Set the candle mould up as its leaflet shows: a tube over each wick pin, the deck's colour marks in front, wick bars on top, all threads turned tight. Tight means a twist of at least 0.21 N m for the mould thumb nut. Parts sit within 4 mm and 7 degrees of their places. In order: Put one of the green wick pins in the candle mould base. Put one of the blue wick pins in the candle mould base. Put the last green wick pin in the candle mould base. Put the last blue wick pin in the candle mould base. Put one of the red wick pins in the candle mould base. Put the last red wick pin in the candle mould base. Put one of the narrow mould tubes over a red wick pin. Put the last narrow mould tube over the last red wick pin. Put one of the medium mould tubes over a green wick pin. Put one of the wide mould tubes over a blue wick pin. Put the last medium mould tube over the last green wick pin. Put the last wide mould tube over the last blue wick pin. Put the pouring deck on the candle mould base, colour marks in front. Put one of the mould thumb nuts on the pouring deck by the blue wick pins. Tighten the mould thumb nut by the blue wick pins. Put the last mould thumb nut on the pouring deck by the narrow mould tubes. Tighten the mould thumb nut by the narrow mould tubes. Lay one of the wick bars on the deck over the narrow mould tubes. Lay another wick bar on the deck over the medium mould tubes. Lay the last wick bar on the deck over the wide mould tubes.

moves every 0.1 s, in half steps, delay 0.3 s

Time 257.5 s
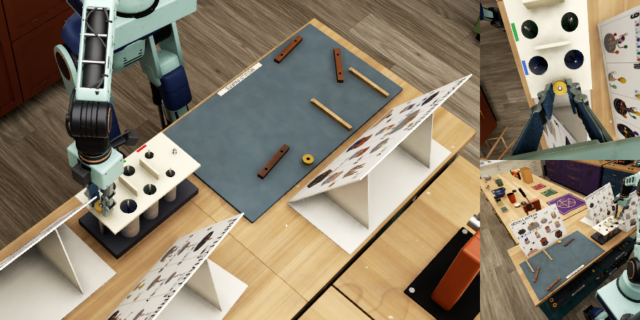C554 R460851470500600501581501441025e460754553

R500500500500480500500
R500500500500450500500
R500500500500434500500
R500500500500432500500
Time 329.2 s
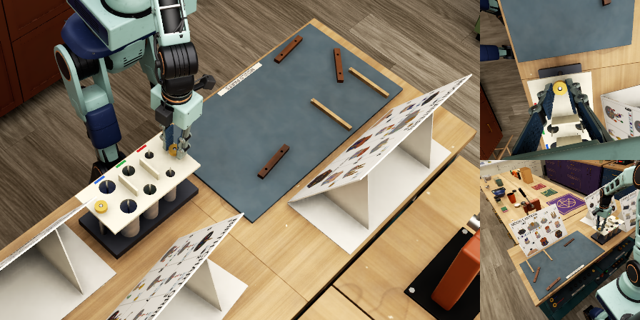C554 R496851510499600501577501437026e475733579

R500500500500602500504
R500500500500602502500
R500500500500604502500
R500500500500604500500
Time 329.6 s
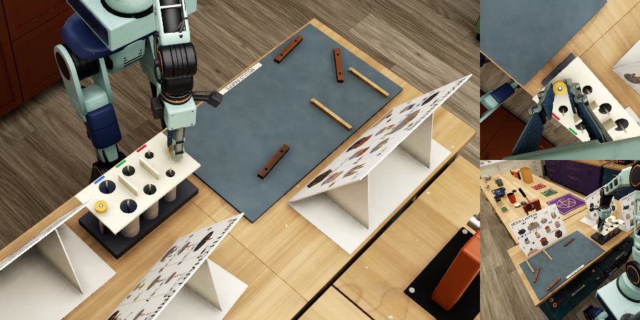C554 R496851510500600501515501401025e478733580

R500500500500602500500e528504509
R500500500500604500500
R500500500500602502500
R500500500500602502500
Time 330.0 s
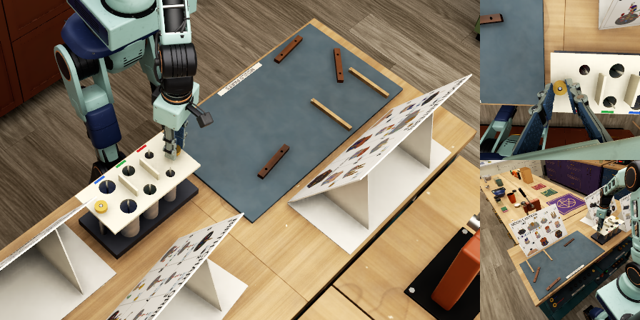C554 R496851510500600501441501420025e483734582

R500500500500604502500
R500500500500602500500
R500500500500602500500
R500500500500602502500
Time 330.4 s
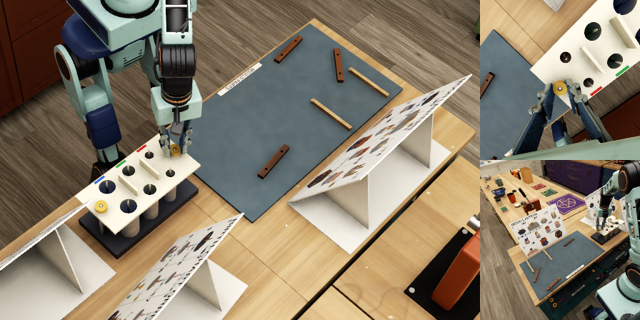C554 R496851510500600501401500485025e488735583

R500500500500602502500
R500500500500602502500
R500500500500604502500
R500500500500602502500
